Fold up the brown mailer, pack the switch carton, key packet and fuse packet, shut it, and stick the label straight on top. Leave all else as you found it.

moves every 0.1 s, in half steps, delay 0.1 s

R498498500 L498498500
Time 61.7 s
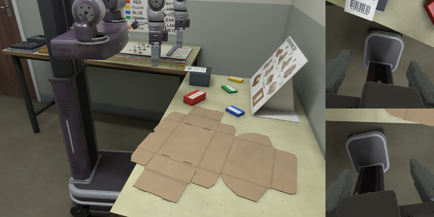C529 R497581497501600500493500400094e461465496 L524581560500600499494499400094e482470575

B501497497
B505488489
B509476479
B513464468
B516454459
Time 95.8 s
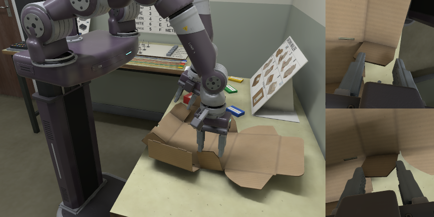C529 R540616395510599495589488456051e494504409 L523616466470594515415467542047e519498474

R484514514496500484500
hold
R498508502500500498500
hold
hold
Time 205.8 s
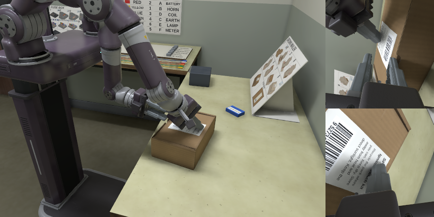C529 R537614425560573533564432536000e464516419 L506611441588518456484598508032e456532465

R460482522 L516468596506498516500
R452496526 L518468596508498518518
R464512520 L518470590508500516500
R484518510500500500500 L516474580506500514500
R496514502 L510484548
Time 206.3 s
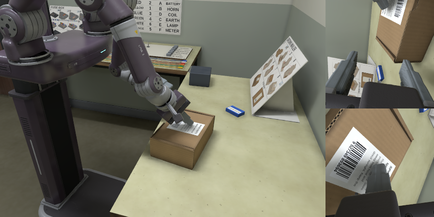C529 R528613430559574532565433536000e459512422 L509604465584533458470594515070e469518477

R498506500 L504494518
hold
hold
R494492502
R488480504
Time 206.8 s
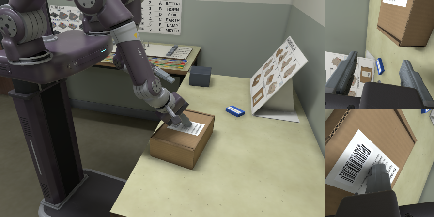C529 R528615430559574532564432536000e459513422 L511602471583537459467593516070e474514483

R466482516
R444494528 L496498502
R456510522
R480520510
R496518504
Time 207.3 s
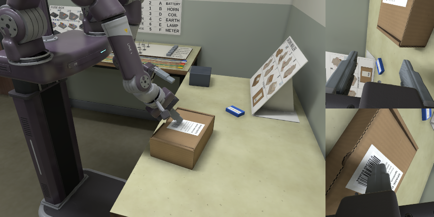C529 R520612434559574532565433536000e454509424 L511602471583537459467593516070e474514483

R500508500
hold
R500502502
R496490502
R494478504
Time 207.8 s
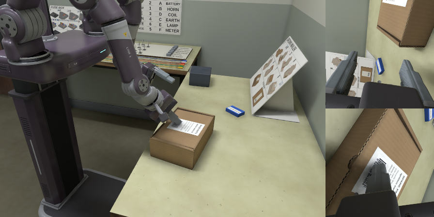C529 R518615435559574532565433536000e455511424 L511602471583537459467593516070e474514483

R496478504
hold
hold
hold
hold
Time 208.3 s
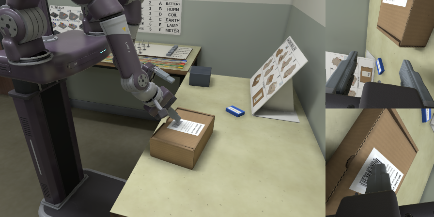C529 R518612435559574532565433536000e454508424 L511602471583537459467593516070e474514483

hold
L498498500
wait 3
R490466490500500500514
R480434478500500500533
R468422464 L496498500
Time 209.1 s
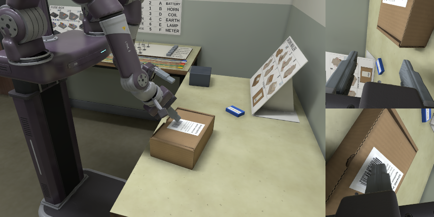C529 R517610434559574532565433536012e453505424 L511602471583537459467593516070e474514482

R460426452500500500520
R454434442
R452442438500500500517
R452450440
R458456448
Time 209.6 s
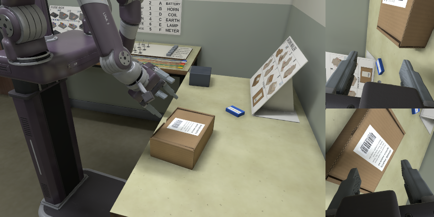C529 R506591420560574531565433536070e441489418 L511602471583537459467593516070e474514482

R474474470
R490490492
hold
hold
hold
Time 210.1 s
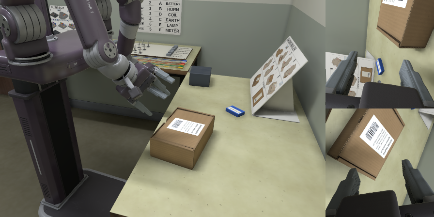C529 R501585413559574532565433536070e436484415 L511602471583537459467593516070e474514482

hold
hold
hold
hold
hold
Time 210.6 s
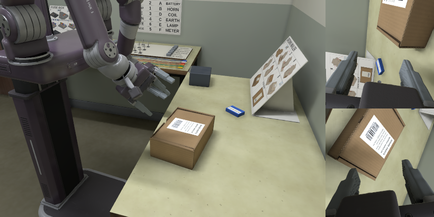C529 R501585413559574532565433536070e436484415 L511602471583537459467593516070e474514482

hold
hold
hold
hold
hold
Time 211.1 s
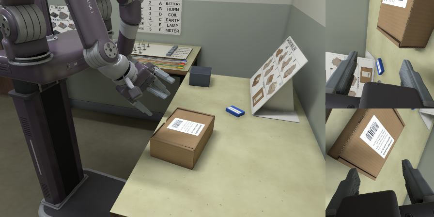C529 R501585413559574532565433536070e436484415 L511602471583537459467593516070e474514482

done
